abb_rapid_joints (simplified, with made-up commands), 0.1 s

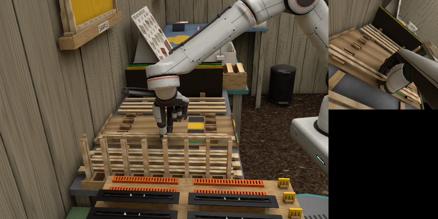R joints -7 35 87 -63 89 100, 654 -65 21, 2 -2 -100, -23 -97 1, 21, tips 21 41 177, 34 83 178, 9 84 178, -14 60 80, -31 60 73. Torso joints 402. Base. Camera 703 847 537, -5 -91 -42, -100 8 -5
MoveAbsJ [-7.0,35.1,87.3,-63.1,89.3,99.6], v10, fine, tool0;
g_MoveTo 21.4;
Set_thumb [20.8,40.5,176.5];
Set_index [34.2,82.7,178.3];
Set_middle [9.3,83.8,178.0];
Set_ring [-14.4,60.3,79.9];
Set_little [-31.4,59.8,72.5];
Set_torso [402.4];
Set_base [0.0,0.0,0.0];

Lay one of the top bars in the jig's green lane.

MoveAbsJ [-6.9,35.2,87.3,-63.1,89.3,99.6], v10, fine, tool0;
g_MoveTo 23.9;
Set_thumb [20.7,39.2,176.6];
Set_index [33.9,84.2,178.3];
Set_middle [9.1,85.2,178.1];
Set_ring [-14.3,59.9,79.4];
Set_little [-30.8,59.8,72.3];
Set_base [-0.1,0.0,0.0];
